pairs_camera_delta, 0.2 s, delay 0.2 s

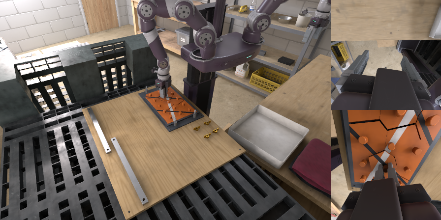R -10 -92 1217, 1 76 65, -60 52 -60, 15. L 878 -434 1202, 2 76 65, -87 34 -37, 94. Base. Camera 1672, -1 -76 -65

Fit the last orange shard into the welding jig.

R: position x=+0 y=+5 z=+5 grip=-14 | L: position x=+0 y=+0 z=+0 rotation rx=-0.1 ry=+0.0 rz=+0.0 | base forward=+0 left=+0 turn_left=+0.0
